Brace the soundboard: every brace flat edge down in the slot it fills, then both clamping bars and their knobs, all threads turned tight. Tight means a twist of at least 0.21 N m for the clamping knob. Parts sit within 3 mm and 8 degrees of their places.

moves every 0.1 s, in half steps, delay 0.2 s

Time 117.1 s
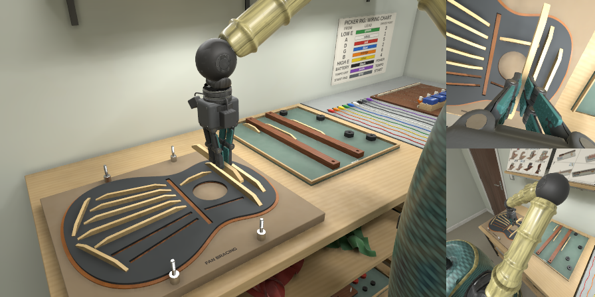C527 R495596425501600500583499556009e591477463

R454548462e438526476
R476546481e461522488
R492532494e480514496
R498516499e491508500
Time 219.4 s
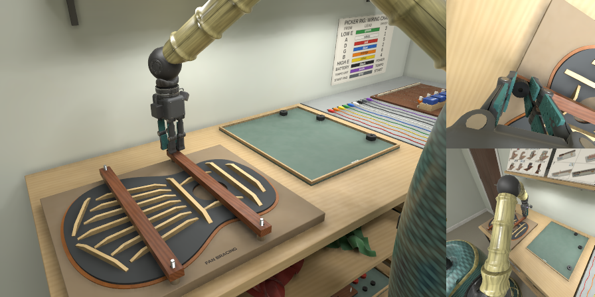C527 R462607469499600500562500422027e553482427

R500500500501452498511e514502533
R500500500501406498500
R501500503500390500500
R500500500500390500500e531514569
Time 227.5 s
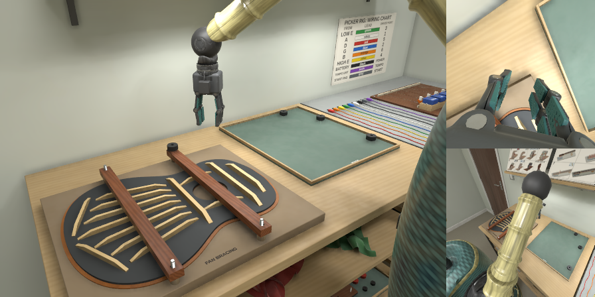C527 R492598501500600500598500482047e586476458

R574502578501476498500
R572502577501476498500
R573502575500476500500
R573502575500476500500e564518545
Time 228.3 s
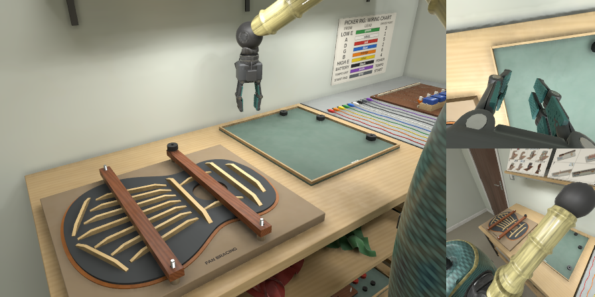C527 R525600535500600500598500520047e615484479

R573502575503476499500e559526534
R573504575503476499500
R573508575500476500500
R570516573500476500500
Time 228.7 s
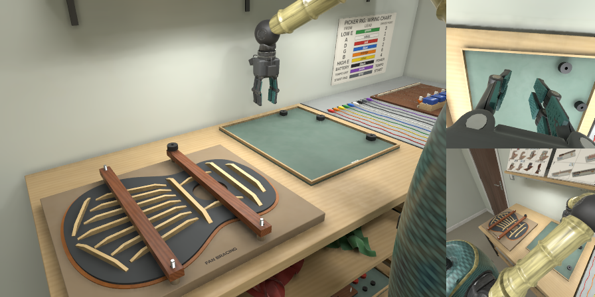C527 R541600552500600500593500538047e628490487

R565522569503478499500e540540531
R548530550501486498500
R530532529
R511522513
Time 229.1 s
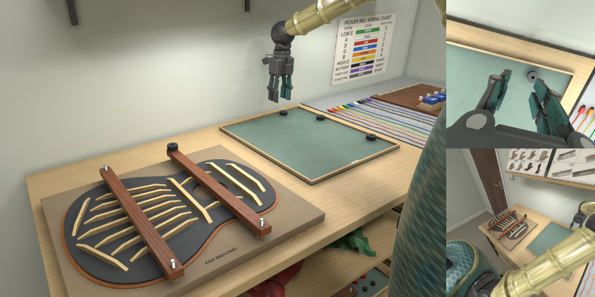C527 R556605568500600500585500553047e637498493

R504512502
R500504500502500501500
hold
hold
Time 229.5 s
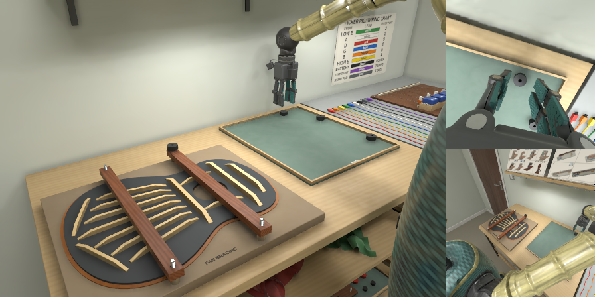C527 R559609571500600500584500554047e637500495

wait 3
R499498497
hold
R499498497
hold
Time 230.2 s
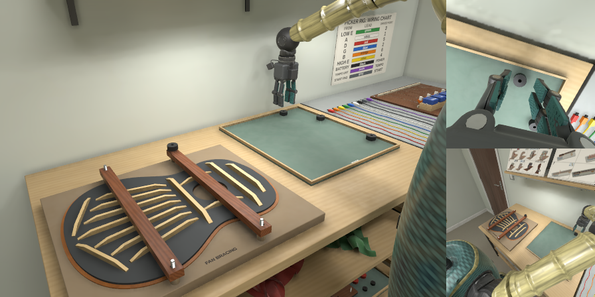C527 R559609571500600500584500554047e637500494

hold
R501522498
R501544498
R500548500
R500536500
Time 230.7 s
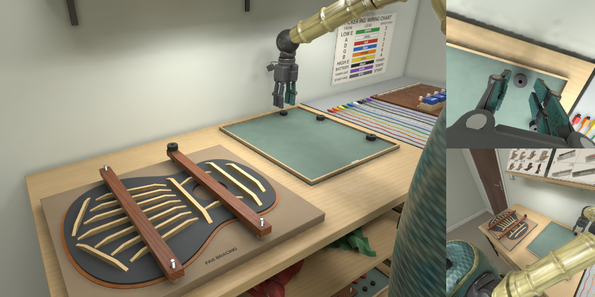C527 R559614571500600500584500554047e636502495

R499522497
R499512497
R500506500
R500502500
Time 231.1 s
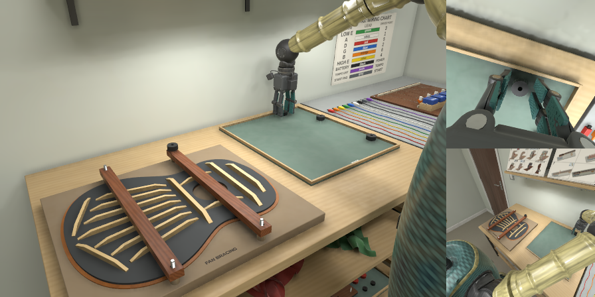C527 R559620571500600500584500554047e635504497

hold
R499498497500500500460
R499498497500500500460
R500500500500500500460
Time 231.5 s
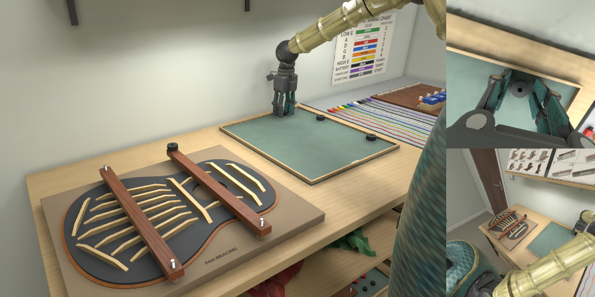C527 R559620571500600500584500554041e635504497

R500500500
hold
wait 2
R501476498e508492498
R499452497e514482491
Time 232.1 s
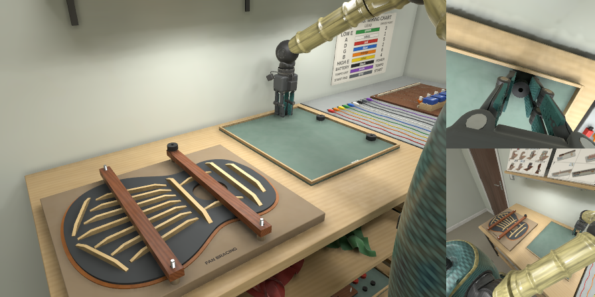C527 R559620571500600500584500554029e635504497

R491436491500494500500e509474487
R481436481501486498500e504474484
R468446471501476498500
R461460463500468500500
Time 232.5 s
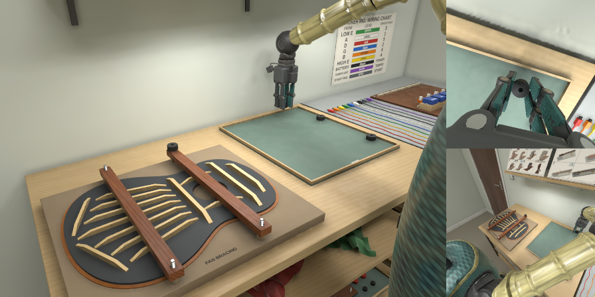C527 R557609569500600500581500558029e637499494

R455472458498464499500
R452480454498464499500
R450486453500464500500
R450490453500464500500e488498498
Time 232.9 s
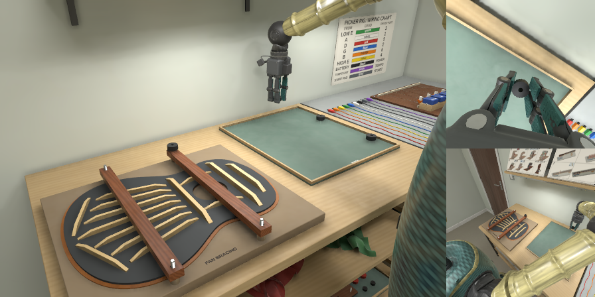C527 R548602560500600500564500577029e634496492

R448494452500464500500
R450498453499464502500
R448498452499464502500
R450496453500464500500
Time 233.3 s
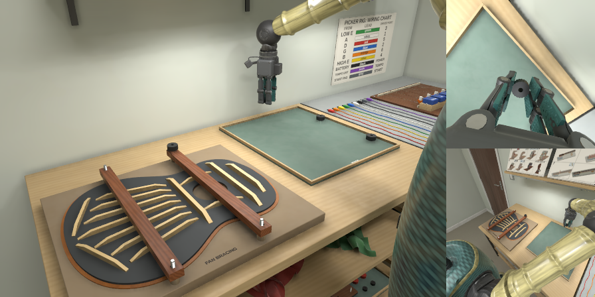C527 R538601551500600501543499590029e632495491

R450498453500464500500
R449498450500464500500e478506502
R451498451500462500500
R452498454497464501500
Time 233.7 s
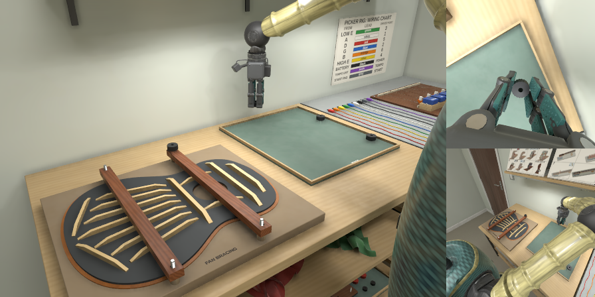C527 R525600539500600501513499599029e625495490

R450498453497464501500
R448498452500464500500
R448496452502464501500
R450496453500464500500e471508498
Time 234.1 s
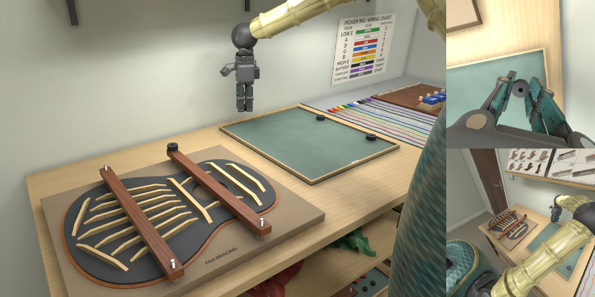C527 R515600529500600500485500599029e618496490

R452498454500464500500e470512500
R449500455499464502500e470510497
R448496452499464502500e466508496
R451496451500464500500e464508495
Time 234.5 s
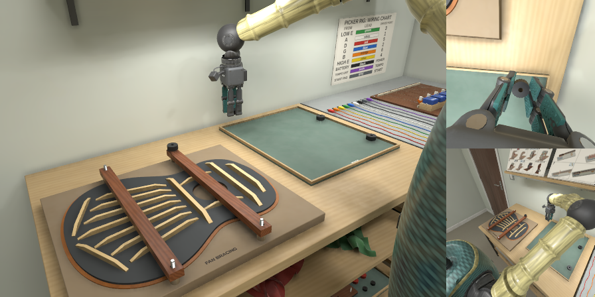C527 R503600519500600500458500591029e611498489

R450498453500464500500e464510495
R453498457500466500500e467510494
R471498473500480500500
hold
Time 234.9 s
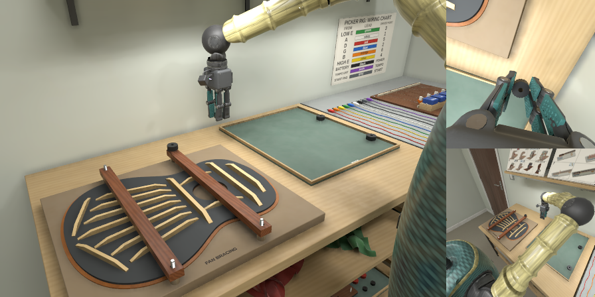C527 R493599509500600500435500576029e603499487

R501500498
hold
R500500500500498500500
hold
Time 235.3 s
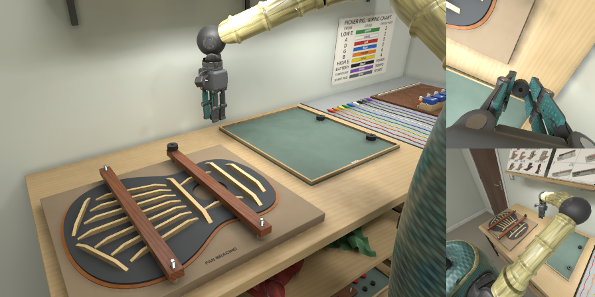C527 R491599508500600500433500574029e603500487

R490498490500492500500
R469498470500478500500
R452498454500468500500
R447498451500464500500
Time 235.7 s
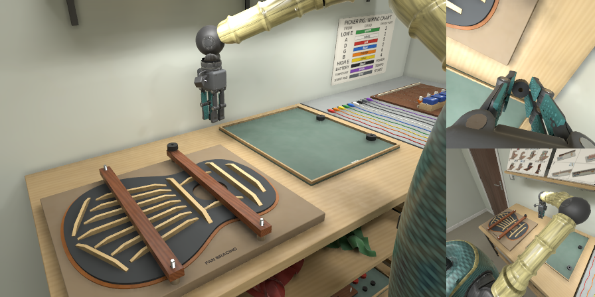C527 R488599505500600500427500568029e600500487

R450498453500464500500
R450498453500464500500e461518493
R450498453500462500500
R450498453500464500500
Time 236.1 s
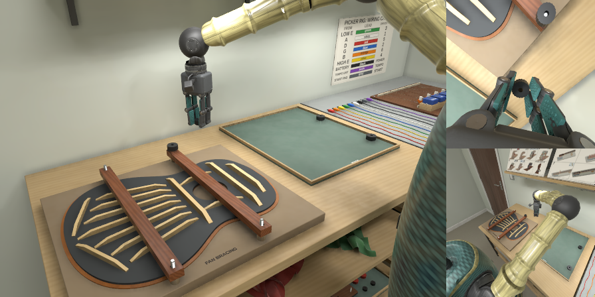C527 R477598494501600500411500546029e591503484

R451498451499464502500
R450496453499464502500
R450498453500464500500
R450500453500464500500e457520484
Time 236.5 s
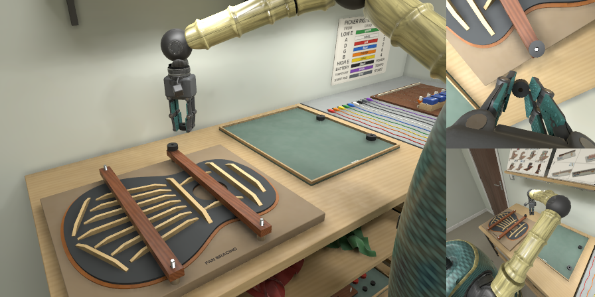C527 R466598484500600500402500519029e581506481

R448498452500464500500e458524485
R450496453499464502500
R451498451499464502500
R450498453502464501500
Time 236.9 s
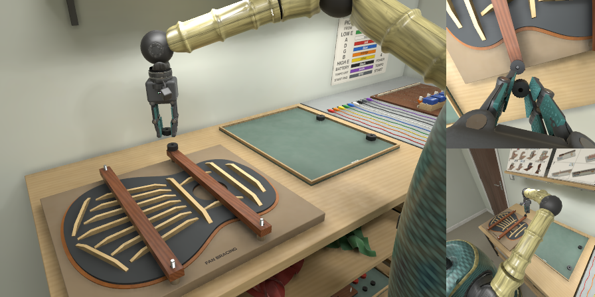C527 R455598474501600500400501491029e571510477

R450498453502464501500
R450498453500464500500
R450498453500464500500e457526475
R450500453499464502500
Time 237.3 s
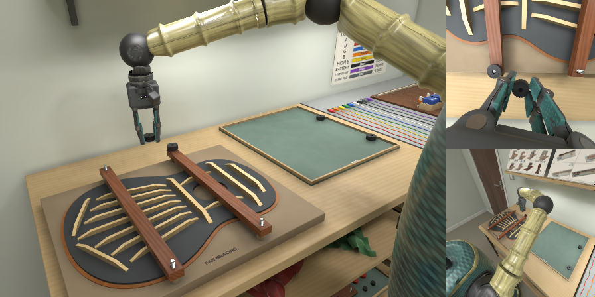C527 R444597464501600500407501464029e561514470

R450500453500464500500
R450500453500464500500
R451502451500464500500
R452506454499464502500
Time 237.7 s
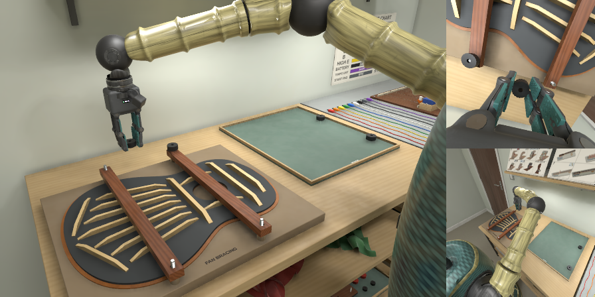C527 R433597453501600500420501439029e551519463

R455510458501468503500e459530467
R460516460502476501500e464534470
R472518472500484500500e472526476
R486514488
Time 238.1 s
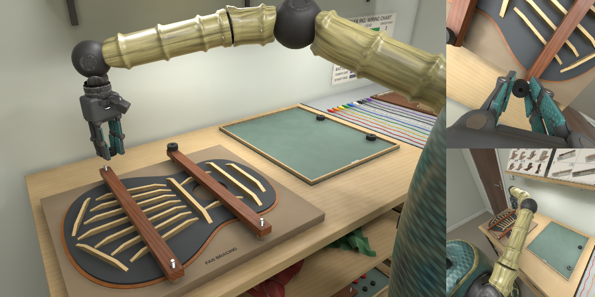C527 R423599444501600500437501422029e541526455

R496508498
R500502500
hold
hold
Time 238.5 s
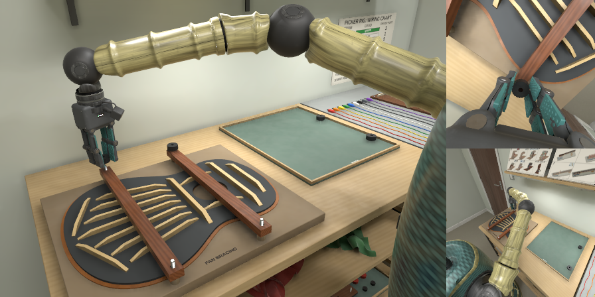C527 R421601442500600500439500421029e540528453

hold
hold
hold
R502500501
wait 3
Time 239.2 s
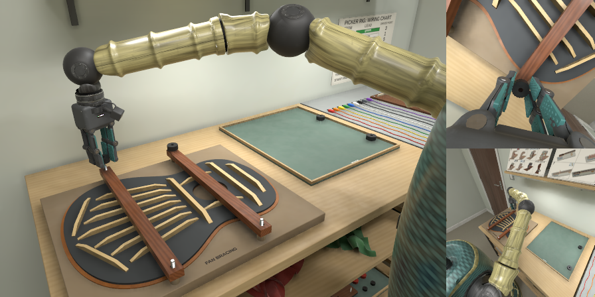C527 R421602442500600500439500421029e540528453

R500502500
R499506502
R497508501
R498508499
R500506500
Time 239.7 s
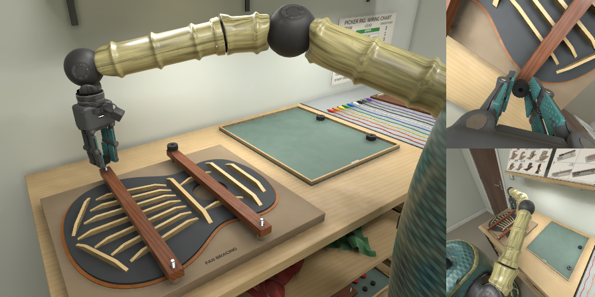C527 R421602443500600500439500421029e539529453

R502506501
hold
hold
hold
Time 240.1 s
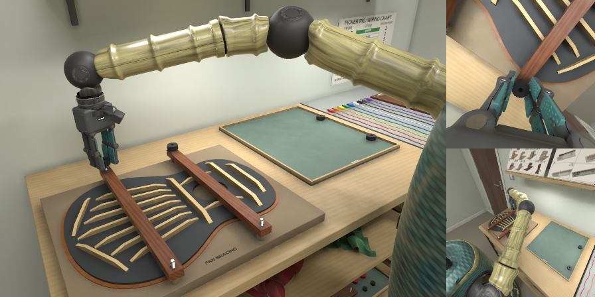C527 R421604443500600500439500421029e539529454

R500506500
R500512500500508500500
R500510500500544500500
R500502500502582501500
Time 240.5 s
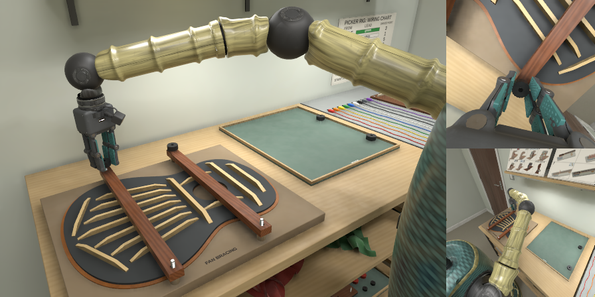C527 R421605443501600500437500422029e539530454

R500500500502602501500e498482487
R500500500502606501500
R500500500502604501500
R500500500502604501500e495480484
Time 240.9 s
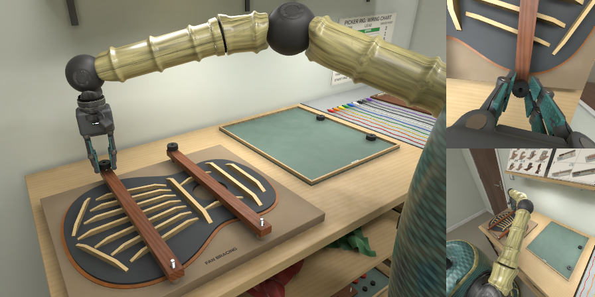C527 R421606442500600500404500472029e539527452

R500502500503604499500
R499500502502604501500
R499500502502604501500
R499500502501604498500e495486479
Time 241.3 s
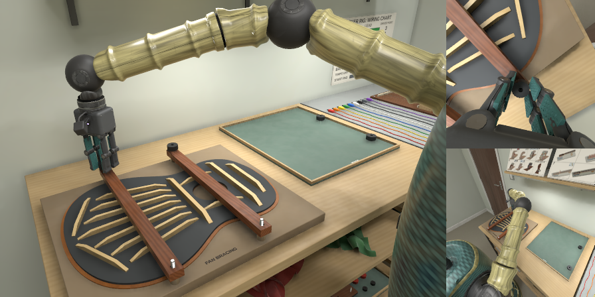C527 R421606442500600500418500557029e538521447

R499500502502606501500
R499500502502608501500
R501500503500610500500
R501500503503610499500e494482472
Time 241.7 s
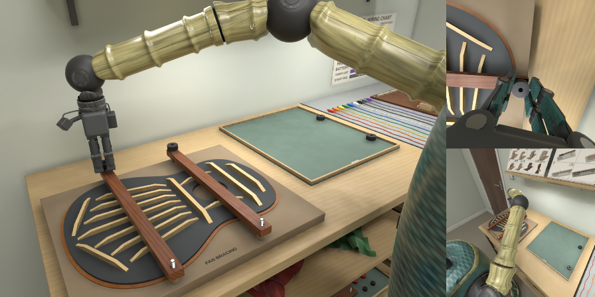C527 R421606442500600500475500597029e537518443

R501500503503608499500
R502500501500608500500
R502500501502610501500
R502500501503610499500
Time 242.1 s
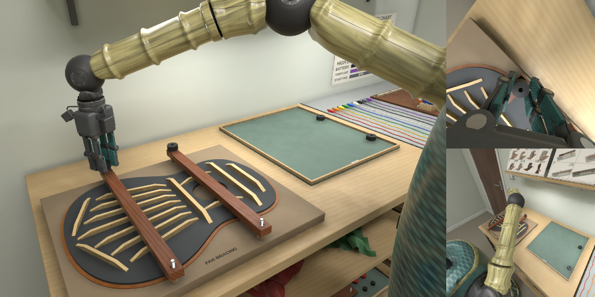C527 R421606443500600500563500578029e536513435

R502500501500604500500e492488468
R502500501502596501500e495492484
R502500501501590498500e498498492
R502500501500588500500e498502504
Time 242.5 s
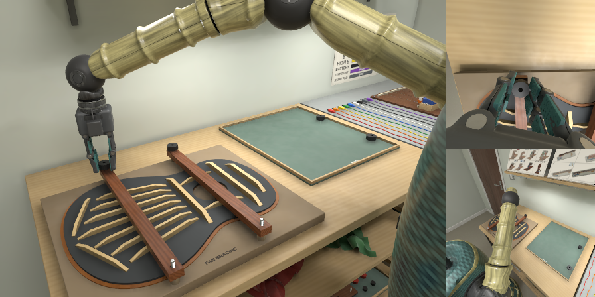C527 R421606443500600500600500510029e534510429

R502500501502588501500e497498496
R502500501500566500500
R500500500500532500500
hold
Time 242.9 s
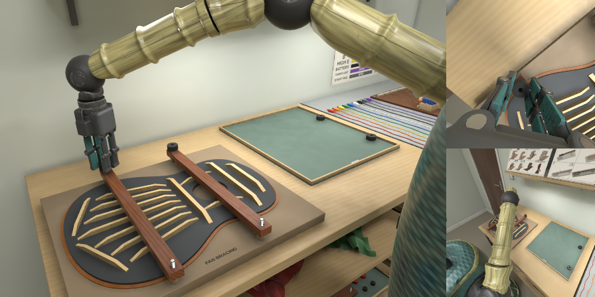C527 R421606443500600500587500451029e534509428

hold
R500500500501452498510e507518538
R500500500501406498509
R502502501498392499500
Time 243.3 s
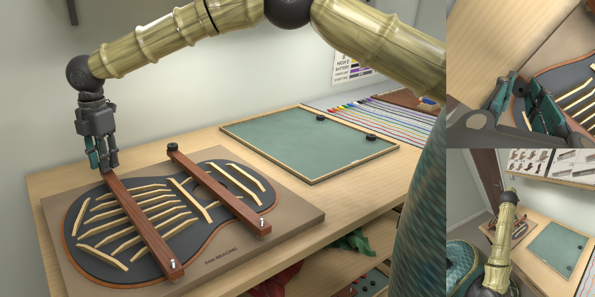C527 R421606443500600501592500460031e535511430

R501500498498390499500e510520537
R499498497500390500500
R499502502499390502500
R500500500498390499500e507524533
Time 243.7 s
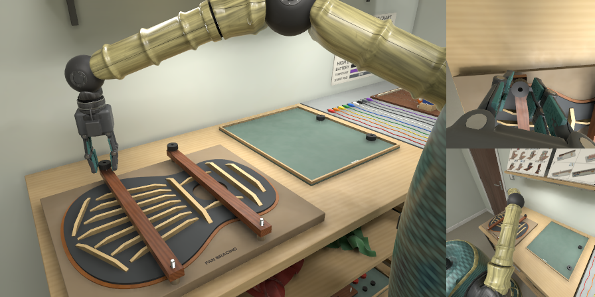C527 R421606443500600501591499541038e536515438

R501500498498392499500
R500500500500394500500
R501500498500394500500e504522522
R501500498500396500500
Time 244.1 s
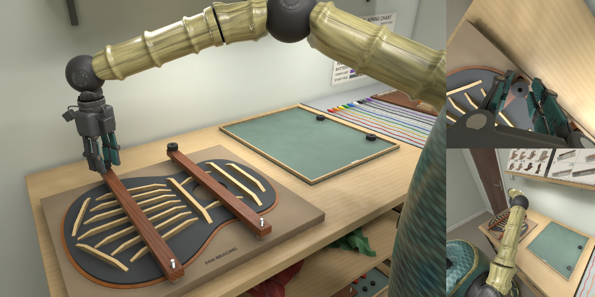C527 R421606443500600500540500591038e537518444

R499500502500396500500
R500500500500396500500e502524522
R499500497500396500500
R500500500498396499500
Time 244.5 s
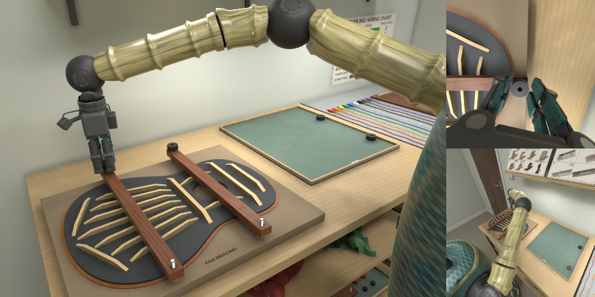C527 R421606443500600500453500588038e539524449

R501500498500396500500e502520517
R501500498500396500500
R500500500500396500500e501522514
R500500500500396500500
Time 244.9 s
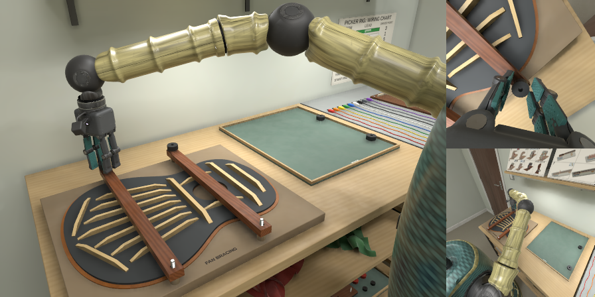C527 R421606443500600500404500528038e539528453

R500500500500396500500
R500500500500396500500e501520512
R500500500500396500500
R500500500500430500462
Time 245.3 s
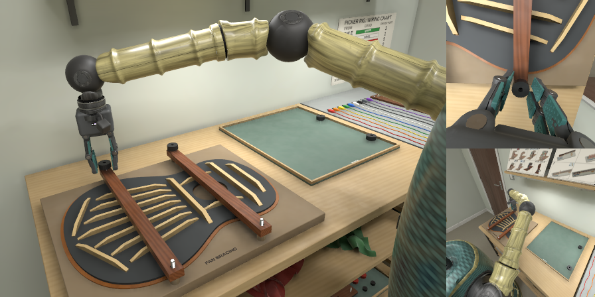C527 R421606443500600500413500451038e539533455

R501500498500512500500
R499500497500578500500
R500500500500602500500
R500500500500604500500
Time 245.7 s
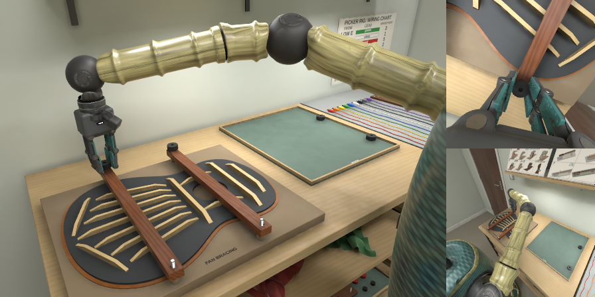C527 R421606443500600500414500450027e539532455

R500500500500604500500e498482487
R500500500500604500500
R500500500500604500500e497480485
R500500500501604498500
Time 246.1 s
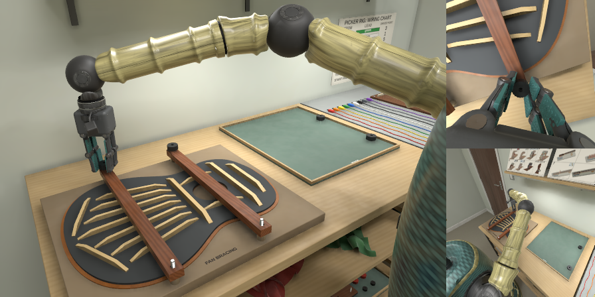C527 R421606443500600500404500526027e539527452

R500500500501604498500e496482482
R500500500502604501500
R500500500502606501500e497478480
R500500500501606498500
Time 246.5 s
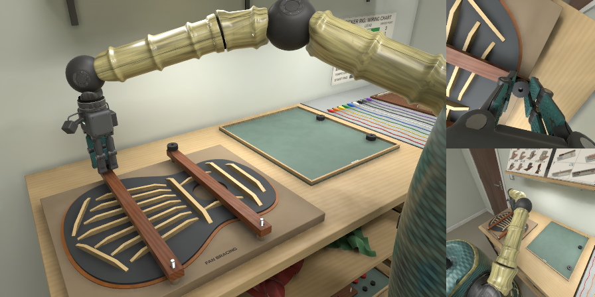C527 R421606443500600500451500587027e538522448

R500500500500606500500
R500500500502608501500e494480477
R500500500501608498500
R500500500500608500500
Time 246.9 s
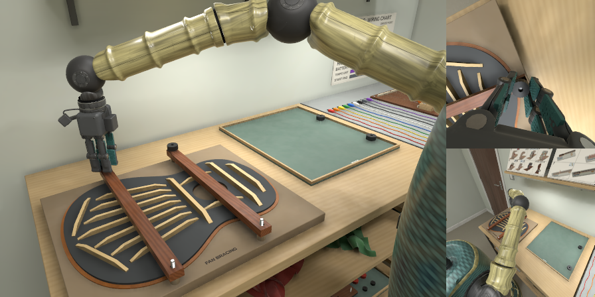C527 R421606443500600500531500595027e537518443

R500500500503610499500e494480469
R499500502503610499500
R499500502500610500500
R499500502502610501500
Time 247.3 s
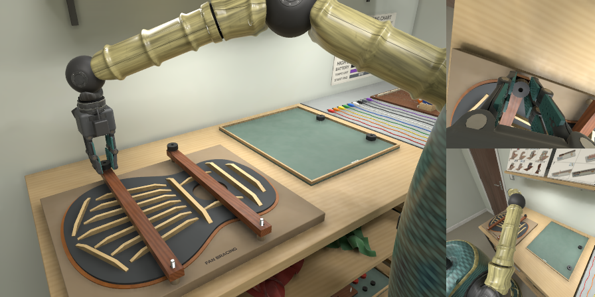C527 R421606442500600500591500541027e536514437

R500500500503608499500e491484466
R500500500501608498500
R501498503501576498500
R501498503503532499500
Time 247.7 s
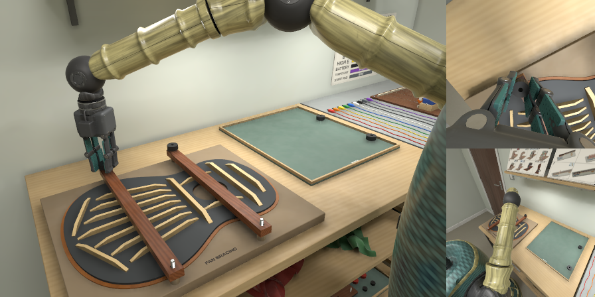C527 R421606442500600499592500460027e534510429

hold
hold
R500500500500500500500
hold
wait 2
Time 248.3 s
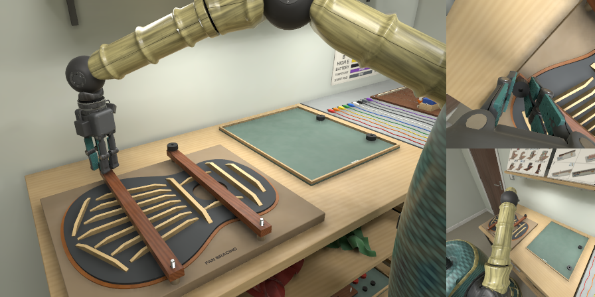C527 R421606442500600500585500447027e534510427

hold
R502500501501452498511e508516536
R502500501501406498500
R501498503498390499500e511520542
R499498497500390500500
